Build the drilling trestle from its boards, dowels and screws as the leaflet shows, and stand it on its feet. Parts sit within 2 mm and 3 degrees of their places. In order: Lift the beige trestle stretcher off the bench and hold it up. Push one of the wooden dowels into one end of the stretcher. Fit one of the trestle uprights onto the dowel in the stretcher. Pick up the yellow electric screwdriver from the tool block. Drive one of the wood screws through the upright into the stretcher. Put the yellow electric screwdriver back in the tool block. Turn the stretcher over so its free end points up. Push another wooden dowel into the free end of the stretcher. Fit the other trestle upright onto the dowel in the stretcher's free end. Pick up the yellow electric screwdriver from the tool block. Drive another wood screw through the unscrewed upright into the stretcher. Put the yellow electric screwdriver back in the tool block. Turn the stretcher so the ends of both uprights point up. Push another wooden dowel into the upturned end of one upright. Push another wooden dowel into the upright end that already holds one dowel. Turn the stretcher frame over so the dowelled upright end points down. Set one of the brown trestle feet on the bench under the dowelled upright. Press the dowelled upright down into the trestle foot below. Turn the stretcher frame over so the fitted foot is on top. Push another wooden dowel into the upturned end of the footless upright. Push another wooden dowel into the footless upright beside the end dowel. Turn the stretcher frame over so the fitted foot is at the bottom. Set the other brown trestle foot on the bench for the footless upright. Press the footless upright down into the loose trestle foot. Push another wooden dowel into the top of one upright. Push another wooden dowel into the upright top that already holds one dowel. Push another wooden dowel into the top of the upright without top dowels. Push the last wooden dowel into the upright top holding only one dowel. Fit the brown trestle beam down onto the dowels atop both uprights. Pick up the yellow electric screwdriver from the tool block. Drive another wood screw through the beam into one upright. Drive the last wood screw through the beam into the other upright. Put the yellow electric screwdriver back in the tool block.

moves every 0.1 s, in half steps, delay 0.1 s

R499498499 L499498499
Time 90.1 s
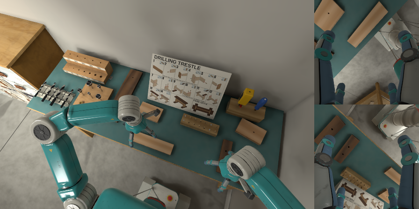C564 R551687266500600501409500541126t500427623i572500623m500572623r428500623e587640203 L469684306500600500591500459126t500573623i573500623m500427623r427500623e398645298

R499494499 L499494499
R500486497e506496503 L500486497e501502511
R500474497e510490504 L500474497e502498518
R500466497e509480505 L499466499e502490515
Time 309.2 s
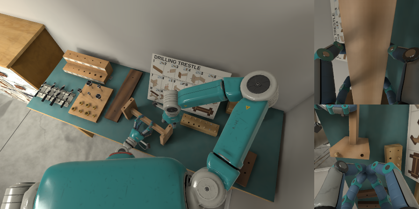C564 R506709327500600500597500524008t500489620i508500619m500510620r492500619e567623315 L470738337559499581557571459079t500548623i545500622m500455622r452500622e385729246

R578522554500490500500m500505502e545516471 Li441492462m507560462r553496474
R569542549501490499500 Li441492462m507560462r553496474
R560560544501488499500 Li441492462m507560462r553496474
R548566536500488500500 Li441492462m507560462r553496474
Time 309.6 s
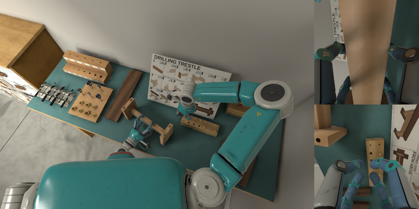C564 R522716339500600500595500532020t500483623i517500623m500516623r484500623e577626309 L470738337559499581557571459079t500548623i545500622m500455622r452500622e385729246

R540564528500492500500 Li441492462m507560462r553496474
R528548517501494499500 Li441492462m507560462r553496474
R517528510503496500500 Li441492462m507560462r553496474
R507512504 Li441492462m507560462r553496474
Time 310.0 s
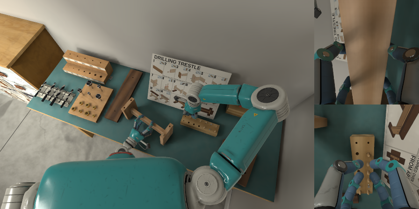C564 R530729345500600500593500538020t500483623i517500623m500517623r484500623e579635309 L470738337559499581557571459079t500548623i545500622m500455622r452500622e385729245

Li441492462m507560462r553496474
Li441492462m507560462r553496474
Li441492462m507560462r553496474
R499498499 Li441492462m507560462r553496474
R499508499 Li441492462m507560462r553496474
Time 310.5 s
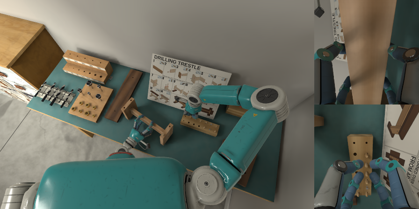C564 R531730345500600500593500538020t500483623i517500623m500517623r484500623e579635309 L470738337559499581557571459079t500548623i545500622m500455622r452500622e385729246

R499522499 Li441492462m507560462r553496474
R500538497 Li441492462m507560462r553496474
R501550499e487526515 Li441492462m507560462r553496474
R501548499500498500500 Li441492462m507560462r553496474
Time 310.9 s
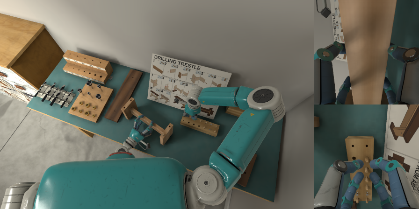C564 R531738345500600500593500538020t500483623i517500623m500517623r484500623e577640312 L470738337559499581557571459079t500548623i545500622m500455622r452500622e385729246

R499536499 Li441492462m507560462r553496474
R500524497500500500500 Li441492462m507560462r553496474
R501512499 Li441492462m507560462r553496474
R500504497 Li441492462m507560462r553496474
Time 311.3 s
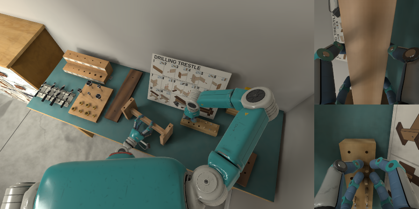C564 R531744345500600500592500538020t500483623i517500623m500517623r484500623e576643313 L470738337559499581557571459079t500548623i545500622m500455622r452500622e385729246

R500500497 Li441492462m507560462r553496474
Li441492462m507560462r553496474
Li441492462m507560462r553496474
Rt500504500i497500500m500497500r503500500 Li441492462m507560462r553496474
Rt500506500i496500500m500496500r505500500 Li441492462m507560462r553496474
Ri496500500m500496500r505500500 Li441492462m507560462r553496474
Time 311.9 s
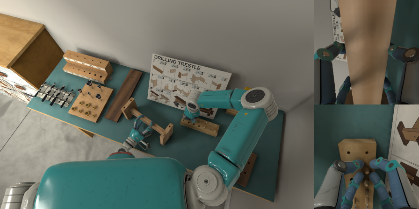C564 R531745345500600500592500538017t500485624i516500623m500516623r484500623e576644313 L470738337559499581557571459079t500548623i545500622m500455622r452500622e385729246

Rt500506500i495500500m500495500r506500500 Li441492462m507560462r553496474
Rt500506500i495500500m500495500r506500500 Li441492462m507560462r553496474
Rt500506500i495500500m500495500r506500500 Li441492462m507560462r553496474
Rt500506500i495500500m500495500r506500500 Li441492462m507560462r553496474
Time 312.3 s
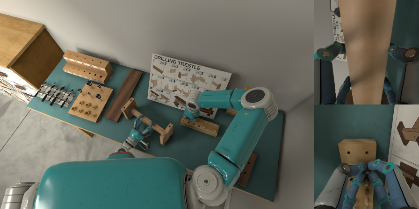C564 R531745345500600500592500538006t500492624i511500623m500511623r490500624e576644313 L470738337559499581557571459079t500548623i545500622m500455622r452500622e385729246

Rt500501499i495500500m500500499r502500499 Li441492462m507560462r553496474
Rt500509494i489500493m500488493r512500492 Li441492462m507560462r553496474
Rt500517488i478500484m500476484r523500483 Li441492462m507560462r553496474
Rt500524482i470500474m500468475r531500474 Li441492462m507560462r553496474
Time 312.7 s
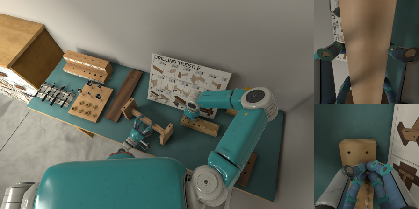C564 R530745345500600500592500538003t500494624i509500624m500510623r492500623e576644313 L470738337559499581557571459079t500548623i545500622m500455622r452500622e385729246

Rt500522484i471500476r530500476 Li441492462m507560462r553496474
Ri472500477r529500477 Li441492462m507560462r553496474
R500492500t500519486i473500478m500469476 Li441492462m507560462r553496474
R500484500 Li441492462m507560462r553496474
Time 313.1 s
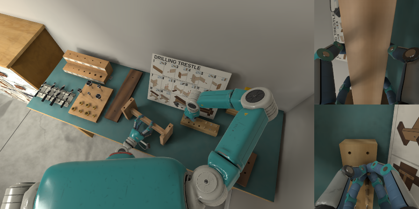C564 R531745345500600500592500538001t500496622i507500622m500511623r494500622e576644313 L470738337559499581557571459079t500548623i545500622m500455622r452500622e385729246

R499472499 Li441492462m507560462r553496474
R500458497 Li441492462m507560462r553496474
R501440499 Li441492462m507560462r553496474
R499428499 Li441492462m507560462r553496474
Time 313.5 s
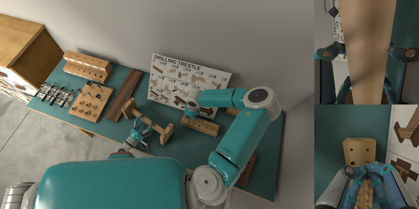C564 R530740345500600500592500538002t500496622i507500622m500511623r494500622e577641312 L470738337559499581557571459079t500548623i545500622m500455622r452500622e385729246

R487434491500504500500i474501480m500468475r529501477 Li441492462m507560462r553496474
R475446480499510499500i474501480r529501477 Li441492462m507560462r553496474
R471452476499512499500t500514491i480502486m500473482r523502483 Li441492462m507560462r553496474
R468452476500512500500t500512492i481502487m500475483r520502485e493470499 Li441492462m507560462r553496474
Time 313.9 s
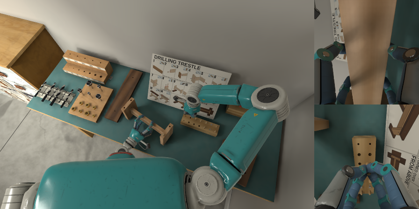C564 R527725342500600500594500534002t500496622i507500622m500511623r494500623e578632309 L470738337559499581557571459079t500548623i545500622m500455622r452500622e385729246

R460446469500512500500i481502487r521502485e489466501 Li441492462m507560462r553496474
R451440461500512500500i481502488m500473481r521502485e485466502 Li441492462m507560462r553496474
R443446456500512500500i481503487r521503485e479470508 Li441492462m507560462r553496474
R438456455500512500500i481503487r521503485e472478515 Li441492462m507560462r553496474
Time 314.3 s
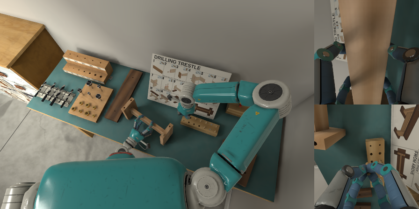C564 R517713335500600500597500525002t500496622i507500622m500511624r494500623e575625310 L470738337559499581557571459079t500548623i545500622m500455622r452500622e385729245

R440464456500512500500i481503487r521503485e467480519 Li441492462m507560462r553496474
R443472456500512500500i481503487m500473480r521503485e463482520 Li441492462m507560462r553496474
R451484461500510500500t500512492i481503487m500472480r521503485e466490520 Li441492462m507560462r553496474
R463496472499506501500i481504487r521503485e471498517 Li441492462m507560462r553496474
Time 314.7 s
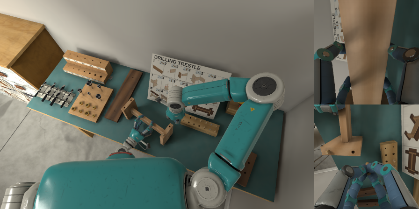C564 R504707326500600500599500517002t500496622i507500622m500511624r494500623e567621314 L470738337559499581557571459079t500548623i545500622m500455622r452500622e385729246

R479506484499504501500i481504487r521504485 Li441492462m507560462r553496474
R493510493i481504487r521504485 Li441492462m507560462r553496474
R500506497t500512493i481504488r521504486 Li441492462m507560462r553496474
Ri481504488r521504486 Li441492462m507560462r553496474
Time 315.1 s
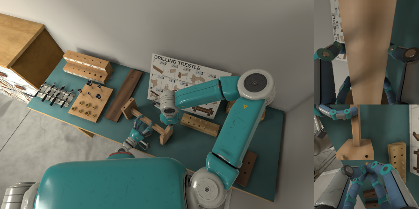C564 R501708323500600499599500514002t500496622i507500622m500511624r493500622e565622316 L470738337559499581557571459079t500548623i545500622m500455622r452500622e385729245

Ri481504487m500472479r521504485 Li441492462m507560462r553496474
Ri481504487r521504485 Li441492462m507560462r553496474
Ri481504487r521504486 Li441492462m507560462r553496474
R499502499i481504487r521504485 Li441492462m507560462r553496474
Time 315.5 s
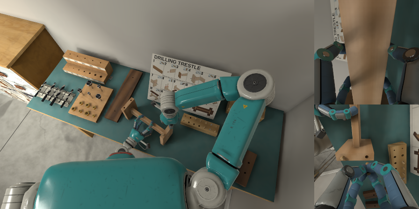C564 R501709323500600499599500514002t500495623i507500622m500511623r494500623e565622316 L470738337559499581557571459079t500548623i545500622m500455622r452500622e385729245

R499504499i481504487r521504485 Li441492462m507560462r553496474
R499506499i481505487m500471478r521504485 Li441492462m507560462r553496474
R500506497i481505487r521505485 Li441492462m507560462r553496474
R500508497t500512493i481505487r521505485 Li441492462m507560462r553496474
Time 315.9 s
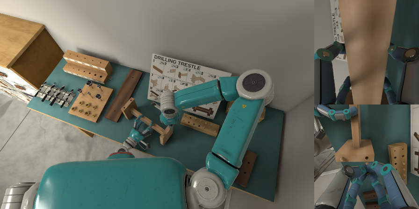C564 R500710323500600499599500514002t500495623i507500622m500511623r493500623e564623317 L470738337559499581557571459079t500548623i545500622m500455622r452500622e385729245

R500508497i481505487r521505485 Li441492462m507560462r553496474
R499506499t500511493i481505488r521505486 Li441492462m507560462r553496474
R499506499i481505487r521505485 Li441492462m507560462r553496474
R500508497i481505488r521505486 Li441492462m507560462r553496474
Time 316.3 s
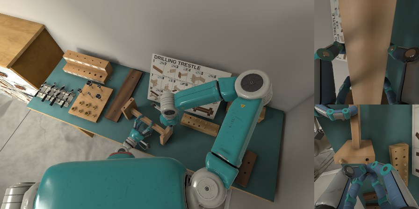C564 R500712323500600499599500514002t500495623i507500622m500511623r493500623e564625318 L470738337559499581557571459079t500548623i545500622m500455622r452500622e385729245

R500508497i481505487m500470477r521505485 Li441492462m507560462r553496474
R499506499i481505487m500471478r521505485 Li441492462m507560462r553496474
R500506500i481505487r521505485 Li441492462m507560462r553496474
R501508499i481505487r521505485 Li441492462m507560462r553496474
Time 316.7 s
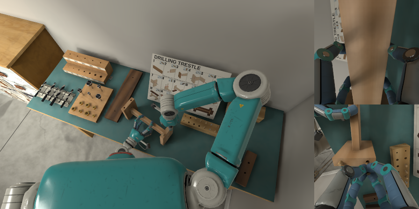C564 R500714323500600499599500514002t500495623i507500622m500511623r493500623e563626318 L470738337559499581557571459079t500548623i545500622m500455622r452500622e385729245

R500510497i481505487m499470476r521505485 Li441492462m507560462r553496474
R500510497i481505488m499471478r521505486 Li441492462m507560462r553496474
R501508499i481505488r521505486 Li440492462m507560462r553496474
R504510498t500513492i479505485m499471477r524505483 Li441492462m507560462r553496474
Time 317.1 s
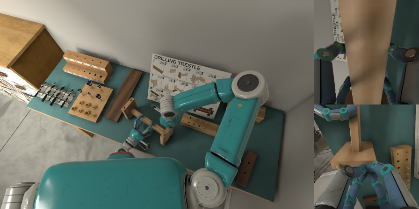C564 R500716323500600499599500514002t500495623i508500622m500510623r493500623e563627319 L470738337559499581557571459079t500548623i545500622m500455622r452500622e385729245

R504514498t500515490i475505482m500468474r526505480 Li440492462m507560462r553496474
R504512498t500517488i473505479m500466471r528505477 Li440492462m507560462r553496474
R501494499i474505479r528505477 Li440492462m507560462r553496474
Rt500516489i474505479r528505478 Li440492462m507560462r553496474
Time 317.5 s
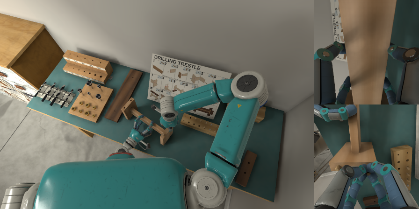C564 R500717323500600500599500514001t500496622i507500622m500510623r494500622e563628319 L470738337559499581557571459079t500548623i545500622m500455622r452500622e385729245

Ri474505479r528505478 Li440492462m507560462r553496474
Ri474505479r528505478 Li440492462m507560462r553496474
Ri474505480r528505478 Li440492462m507560462r553496474
R501496499i474505480r528505478 Li440492462m507560462r553496474
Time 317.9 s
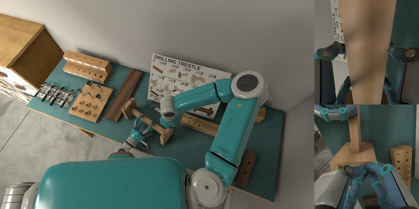C564 R500717323500600499599500514002t500495623i507500622m500510623r494500623e563628319 L471738337559499581557571459079t500548623i545500622m500455622r452500622e386729245

Ri474505480r528505478 Li440492462m507560462r553496474
Rt500509495i485502491m500480488r516502490 Li440492462m507560462r553496474
R501498499t500499500i499500500m500499500r501500500 Li440492462m507560462r553496474
Rt500498500i501500500m500501500r499500500 Li440492462m507560462r553496474
R503498497t500497500i502500500m500502500r498500500 Li440492462m507560462r553496474
R503496497t500497499i503500499m500503499r497500499 Li440492462m507560462r553496474
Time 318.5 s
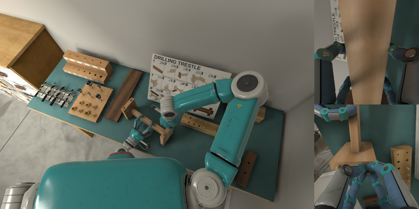C564 R500717323500600499599500514006t500493623i510500623m500512624r492500623e563628319 L470738337559499581557571459079t500548623i545500622m500455622r452500622e386729245

R501494499t500491499i507500499m500508499r492500499 Li440492462m507560462r553496474
R501488499t500481499i518500499m500516500r483500500 Li440492462m507560462r553496474
R503480500t500474500i526500500m500523501r476500501 Li440492462m507560462r553496474
R503476503t500480501i520500501m500518501r479500501 Li440492462m507560462r553496474
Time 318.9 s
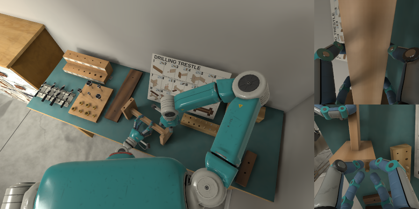C564 R501715323500600499599500514036t500476623i524500622m500525623r479500623e564627318 L470738337559499581558571459079t500548623i545500622m500455622r452500622e385729245

R500478506i511500501m500510500 Li440492462m507560462r553496474
R499482513t500497500 Li440492462m507560462r553496474
R497488521 Li440492462m507560462r553496474
R496494526 Li440492462m507560462r553496474
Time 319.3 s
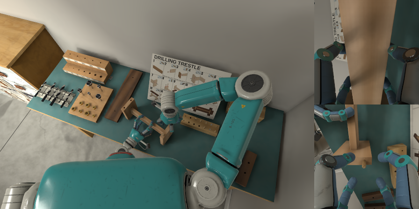C564 R501712326500600499599500514056t500465623i535500623m500534623r466500623e565625317 L470738337559499581557571459079t500548623i545500622m500455622r452500622e385729245

R496498526 Li440492462m507560462r553496474
R497500521 Li440492462m507560462r553496474
R498502514 Li440492462m507560462r553496474
R499500507 Li440492462m507560462r553496474
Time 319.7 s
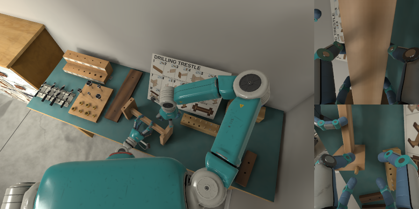C564 R500712332500600499599500514056t500465623i535500623m500535623r465500623e563626318 L470738337559499581557571459079t500548623i545500622m500455622r452500622e385729245

Li440492462m507560462r553496474
Li440492462m507560462r553496474
Li440492462m507560462r553496474
Li440492462m507560462r553496474
R499502499 Li440492462m507560462r553496474
R497506500 Li440492462m507560462r553496474
R497510500 Li440492462m507560462r553496474
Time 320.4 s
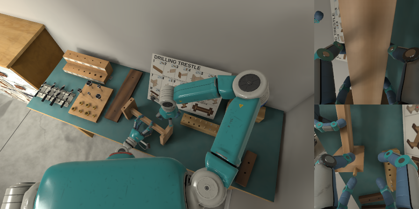C564 R499713332500600499599500514056t500465623i535500623m500535623r465500623e563627319 L470738337559499581557571459079t500548623i545500622m500455622r452500622e385729245

R500512500 Li440492462m507560462r553496474
R501514499 Li440492462m507560462r553496474
R501520499 Li440492462m507560462r553496474
R503524500 Li440492462m507559462r553496474
